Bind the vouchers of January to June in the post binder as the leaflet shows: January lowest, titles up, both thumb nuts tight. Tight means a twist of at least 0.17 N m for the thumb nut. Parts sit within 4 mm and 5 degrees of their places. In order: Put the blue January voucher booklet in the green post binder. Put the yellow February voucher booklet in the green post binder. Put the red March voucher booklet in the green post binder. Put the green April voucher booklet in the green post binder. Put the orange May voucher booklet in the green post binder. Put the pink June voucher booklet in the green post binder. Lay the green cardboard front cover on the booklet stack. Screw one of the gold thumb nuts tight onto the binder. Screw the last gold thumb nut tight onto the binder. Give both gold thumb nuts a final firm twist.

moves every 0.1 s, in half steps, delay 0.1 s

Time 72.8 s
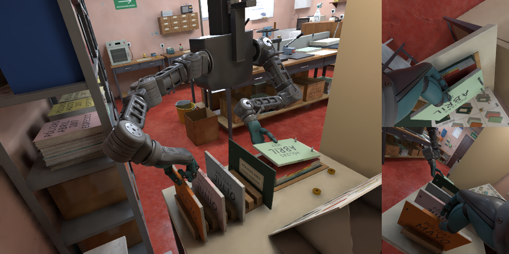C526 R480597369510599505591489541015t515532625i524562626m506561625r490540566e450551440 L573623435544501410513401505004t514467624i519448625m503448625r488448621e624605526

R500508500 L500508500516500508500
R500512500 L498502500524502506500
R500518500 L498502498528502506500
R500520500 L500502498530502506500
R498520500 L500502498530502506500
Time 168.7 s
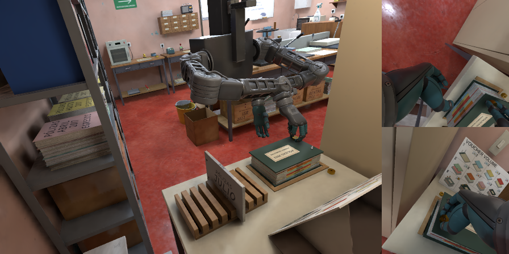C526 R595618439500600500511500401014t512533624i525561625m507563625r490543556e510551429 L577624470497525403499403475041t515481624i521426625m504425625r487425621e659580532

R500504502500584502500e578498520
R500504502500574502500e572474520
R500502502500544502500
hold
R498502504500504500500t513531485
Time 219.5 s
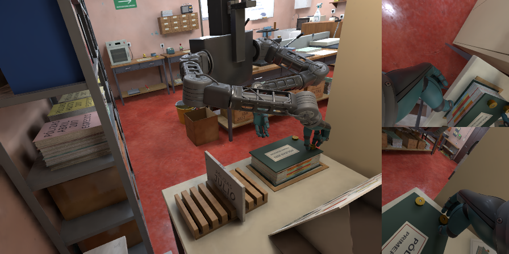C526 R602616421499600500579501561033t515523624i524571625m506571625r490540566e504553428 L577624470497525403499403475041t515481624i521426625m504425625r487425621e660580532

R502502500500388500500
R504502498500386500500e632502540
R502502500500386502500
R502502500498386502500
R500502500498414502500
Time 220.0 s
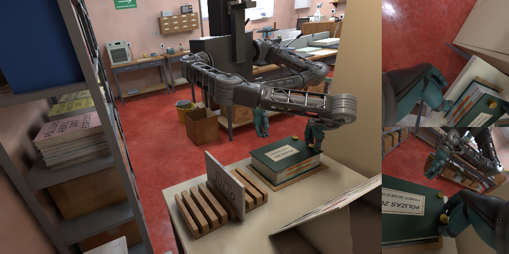C526 R603617421501600501490499600033t515523624i524571625m506571625r490540566e536555439 L577624470497525403499403475041t515481624i521426625m504425625r487425621e660580532

R500500500498458502500
R498498496
hold
R500500500498500502500i500499500m500499500
Rt500511500i500488500m500488500
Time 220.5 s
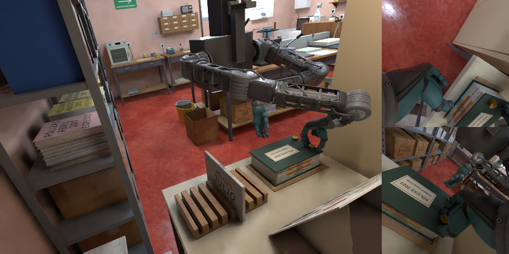C526 R603617421500600501463499593033t515523624i524571625m506571625r490540566e541555443 L577624470497525403499403475041t515481624i521426625m504425625r487425621e660580532

R500500500498502500500
R498500498498504500500t500510500i500492500m500493500
R498500496500506500500t500499500i499498499m500499499
R500500496500510500500t501507497i498495498m500496497r500500499
R500500498500516500500t502514495i498491497m499491496r500500497
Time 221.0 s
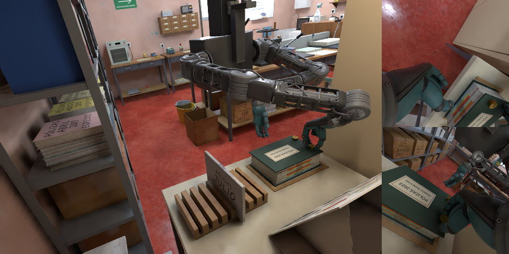C526 R603617421500600500467500594019t514529624i524563626m507563626r490540566e540555442 L577624470497525403499403475041t515481624i521426625m504425625r487425621e660580532

R498500498500542500500t503519494i498489497m499489496e456496472
R498500498498578500500r500500497
R498498496498604500500r500500497
R496500498500612498500i498489496e372498448
R496500498500612498500r500500497
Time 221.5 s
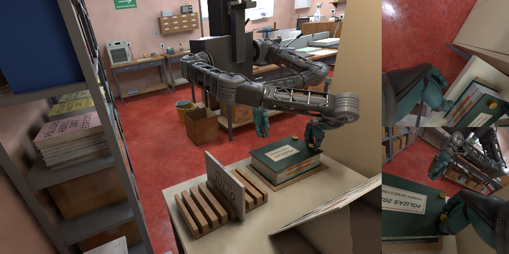C526 R603617421499600499525501597017t515531624i524563626m506562625r490541562e519555431 L577624470497525403499403475041t515481624i521426625m504425625r487425621e660580532

R496500500500612498500r500500497e380480472
R498498500500604498500
R498498500500592498500r500501497e422458492
R498498500500584498500
R498500500500574498500e466442500
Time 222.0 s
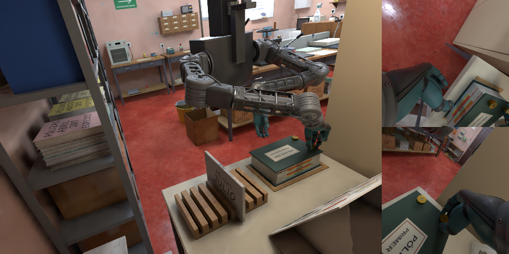C526 R602617421499600500594501533016t514531624i524562625m506562625r490541557e496546427 L577624470497525403499403475041t515481624i521426625m504425625r487425621e660580532

R498500502500564498500r500501499
R498498502500558500500
R498500502500556500500e504452504
R498500502500558500500e500486500
R498500502500560500500e492524496
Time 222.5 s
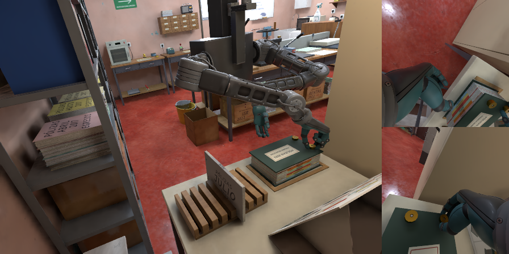C526 R602617421499600500599501484016t514531624i524562625m506562626r490542556e495535428 L577624470497525403499403475041t515481624i521426625m504425625r487425621e660580532

R500500502498562500500e494544496
R500498502498568500500
R500498502498582500500
R500500502498594500500
R502500502498602500500e574514506
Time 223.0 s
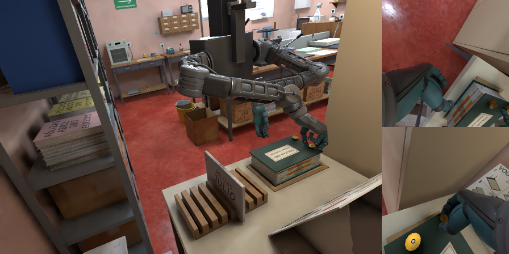C526 R602617421499600500569501428016t514531624i524562625m506562625r490542556e499543427 L577624470497525403499403475041t515481624i521426625m504425625r487425621e660580532

R502500502500608500500
R502498502500612500500e596516516
R502498502498606502500
R502500502498568502500
hold
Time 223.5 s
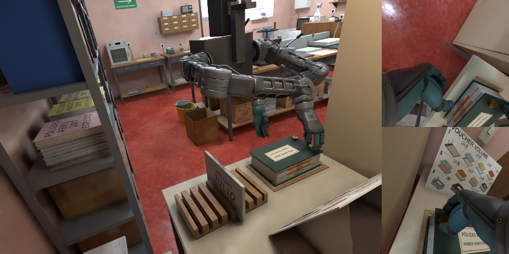C526 R602617421500600500484500401016t514531624i524562625m506562625r490542556e519547431 L577624470497525403499403475041t515481624i521426625m504425625r487425621e660580531

hold
hold
R502498500
hold
Rt501509498i499495499m500495498
R502498498500496500500t499500500i500499500m500499500
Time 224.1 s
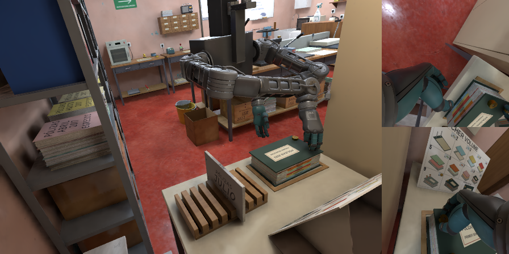C526 R602617421500600500480500402017t514530624i524562625m506562625r490542556e520548431 L577624470497525403499403475041t515481624i521426625m504425625r487425621e660580532

R502498498500468500500t500498500i500502500m500502500
R500498498500426500500t500496500i500504500m500504500e440476484
R498498498500398500500t501494500i500508500m500509500r500499502
R496498500500388500500t501494500m500508500r500499505
R496500500500390500500t501497500m500505500r500499505e414488490
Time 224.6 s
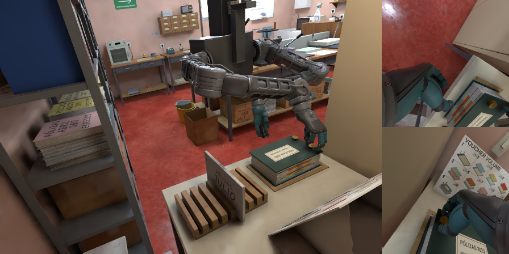C526 R602617421499600500543500410031t514524624i524569626m506570626r490541558e505544428 L577624470497525403499403475041t515481624i521426625m504425625r487425621e660580532

R498500500500398500500i500501500r500499506
R500498500502406500500m501499500r500499505e454474500
R500500500502420500500r500499504
R500498498502432500500
R498500498502438500500r500500501
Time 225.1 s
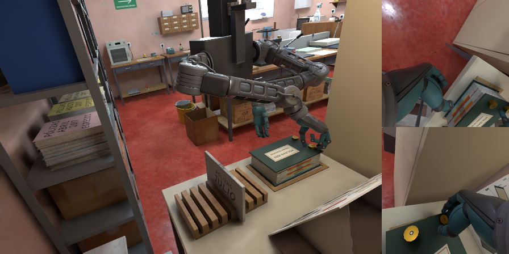C526 R602617421499600500595501468033t515523624i524571626m507570626r490540565e493539427 L577624470497525403499403475041t515481624i521426625m504425625r487425621e660581531

R500500498502438498500
R500500498500438500500e504522498
R500500498500438500500e510526498 Le500494500
R502500500500436500500
R502502500502430500500
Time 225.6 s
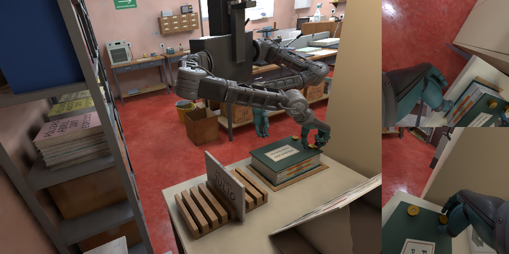C526 R602617420499600499597501523033t515523624i524571626m507570626r490540566e494545427 L577625470497525403499403475041t515481624i521426625m504425625r487425621e660580531

R502500500502418500500
R500500500500408500500e568536506
R502502500500398500500
R502500498500390500500e614512522
R502504500500386500500
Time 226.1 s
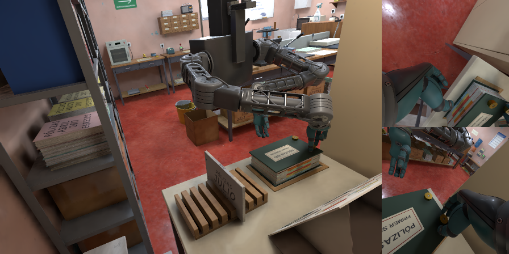C526 R602617421500600500547500588033t515523624i524571626m507570626r490540566e513554430 L577624470497525403499403475041t515481624i521426625m504425625r487425621e660580531

R502500500500384500500
R502502500498384502500
R502502500498396502500e620492564
R502500500498436502500
hold
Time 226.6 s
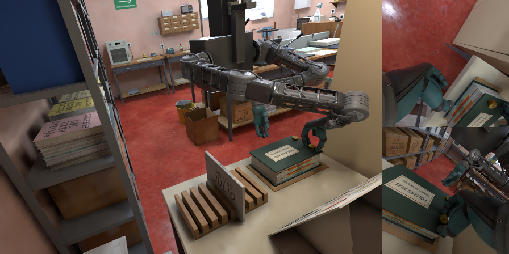C526 R603617421501600502461499592032t515523624i524571626m507570626r490540566e542554443 L577624470497525403499403475041t515481624i521426625m504425625r487425621e660580531

R496500496496496502500
hold
hold
hold
hold
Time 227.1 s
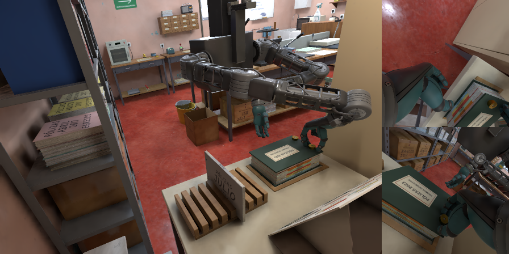C526 R603617421500600500460500591032t515523624i524571626m507570626r490540566e542554443 L577624470497525403499403475041t515481624i521426625m504425625r487425621e660580531

R498502500
R498504500
hold
R500502500
hold
Rt500501500i500498500m500498500
Rt500511500i500488500m500488500
R502502500500502500500
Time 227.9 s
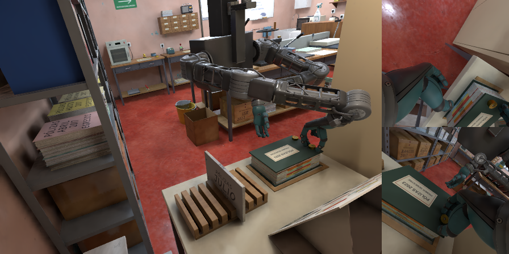C526 R602617421500600500460500591028t515525624i524568626m507568626r490540566e542554443 L577624470497525403499403475041t515481624i521426625m504425625r487425621e660580531

R502504500500504500500t500504500i499498499m500499499
R502504498500506500500t501511496i498495497m499494496r500500499
R502504498500510500500t502523491i498489496m499488494r500500497
R500502500500516500500t504529487i498483494m499483492
R498502500498544500500t503527488m499484493r500500497
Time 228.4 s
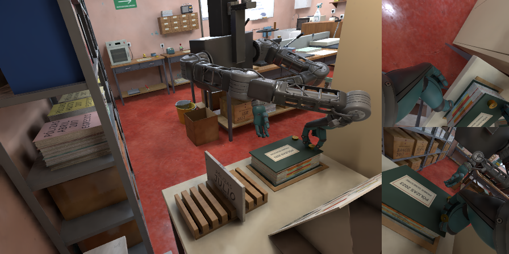C526 R603617421500600500470500595015t515533623i525562625m507563625r490540563e540555442 L577624470497525403499403475041t515481624i521426625m504425625r487425621e660580531

R498504498498584500500t503529488i497484494m499483493r500500497
R498504498500612498500t504528488e372504440
R498502500500622498500t506528488r500500497
R498504500500622498500e360488460
R496504500500620498500m499484493r500501497
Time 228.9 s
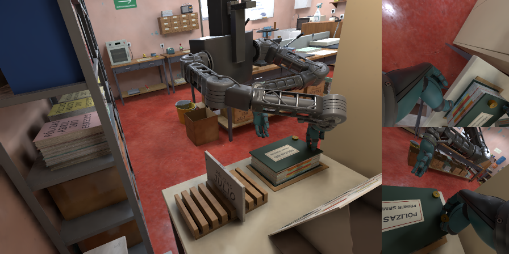C526 R602618421499600499555501583014t514533623i525561624m506562625r490540559e511554429 L577624470497525403499403475041t515481624i521426625m504425625r487425621e660580531

R496504500500608498500
R496504500500592498500e430456492
R496504500500580498500r500501499
R496504500500572500500e474438500
R496504500500564500500t507529487
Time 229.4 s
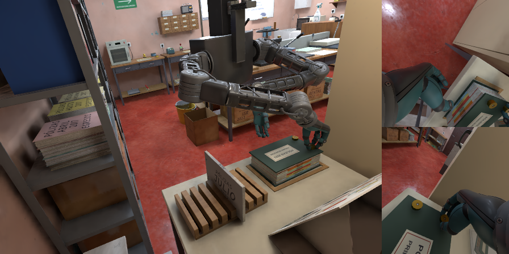C526 R602618421500600500599500517014t513533623i525561624m506563625r490542557e494543427 L577624470497525403499403475041t515481624i521426625m504425625r487425621e660580531

R498504500500560500500r499501499
R496504500500556500500e506460504
R496504502500556500500e500496500
R498504502500564502500e492538496
R498504502498576502500e502548496
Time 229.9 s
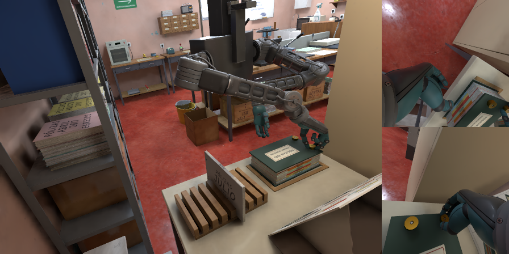C526 R602618421500600501594501465014t513533623i525561625m506563625r489543556e494538427 L577624470497525403499403475041t515481624i521426625m504425625r487425621e660579531

R498504502498582500500
R498504502498596500500
R498504500500610500500t509529487i496484494e572518504
R500502500500608500500
R500502502498596502500e584510512
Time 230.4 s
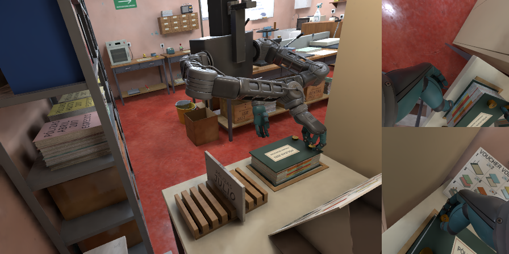C526 R602618422501600501535500406014t513533623i525561625m506563625r489543556e506545428 L577624470497525403499403475041t515481624i521426625m504425625r487425621e660580531

R498502502500586502500
R498502500500582502500
R498502502500558502500
Rt511529487
hold
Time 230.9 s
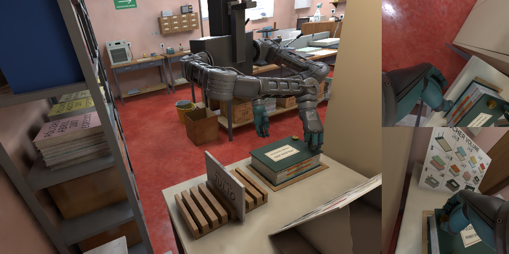C526 R603618422500600500479500402014t512533623i525561625m506563625r489543556e520549431 L577624470497525403499403475041t515481624i521426625m504425625r487425621e660580531

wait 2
Rt510528488m500485493
Rt505514495i498492497m500492497
Rt500499500i500501500m499500500
Rt500498500i500502500m499502500
Rt500496500i500504500m500504500
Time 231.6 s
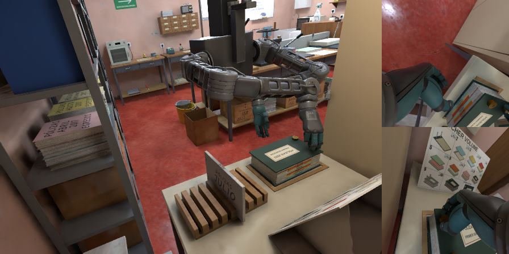C526 R602618422500600500479500402017t512531623i525563625m505564625r489543556e520548431 L577624470497525403499403475041t515481624i521426625m504425625r487425621e660580531

Rt501489500i500510500m501510500r500499503
Rt502487501i499512500m501511500r501498506
Rt503488501i499511500m501511500r501497507
Rt503491501i498508500m501507500r500499506
R500498500i499500500m500503500r500500504
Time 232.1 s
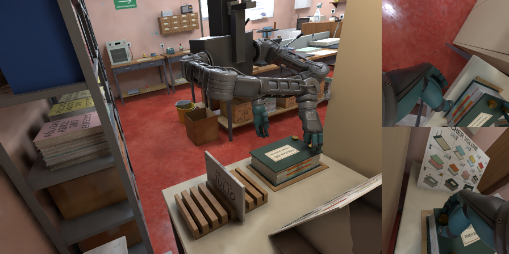C526 R602618422500600500479500402042t515520624i524577625m507577625r490540563e520548431 L577624470497525403499403475041t515481624i521426625m504425625r487425621e660580531

R500490502t501503500m500499500r500500503
R500478504500492500500t500517498i500492500m499492499r501500500
R498468508500480500500t501530493i499488498m499487497r500500497e482476492
R492472518500456500500t499499501i500499501m500497501r500500501e458470488
R484486530500428500500t499489502i500503501e434476484
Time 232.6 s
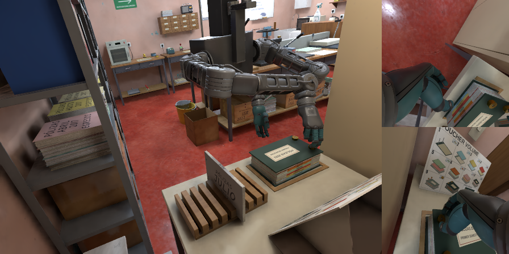C526 R602612424500600500495500400015t516538621i523567624m506568623r490540563e516544430 L577624470497525403499403475041t515481624i521426625m504425625r487425621e660580531

R480498540500410500500e416478484
R478500544500402500500m500502500
R480500544500400500500
R480498544502398500500e412492498
R482502538502410500500e432490502
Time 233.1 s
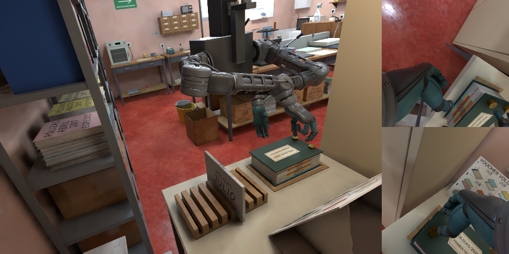C526 R596612435499600500573500432037t515521624i523573626m506573625r490540566e493541427 L577624470497525403499403475041t515481624i521426625m504425625r487425621e660580531

R486508530500428500500
R492518520500454500500
R498524510502478500500
R500524502
R500520500
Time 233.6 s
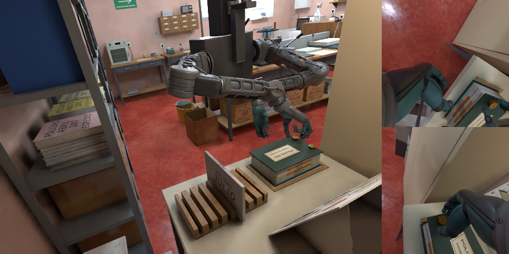C526 R594617439499600500593501463037t515521624i523573626m506573625r490540566e487542427 L577624470497525403499403475041t515481624i521426625m504425625r487425621e660580531

R500512498
R500506498
hold
hold
R496504500500502500500t500508500i500492500m500493500
R496506500500504500500t500513500i500487500m500488500
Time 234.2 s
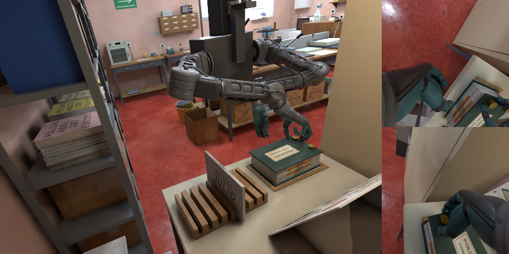C526 R594618439499600500593501463035t515521624i523571626m506572625r490540566e487542427 L577624470497525403499403475041t515481624i521426625m504425625r487425621e660580531

R496506500500506500500t500513500i500487500m500488500
R498508500500508500500t500507498i499494498m500499499
R496508500500512500500t502516495i498490496m500497497r500500498
R494508500498522500500t503526489i497485493m499492494r500500497
R496506500498556500500t504528488i497481494m499489495e532514498
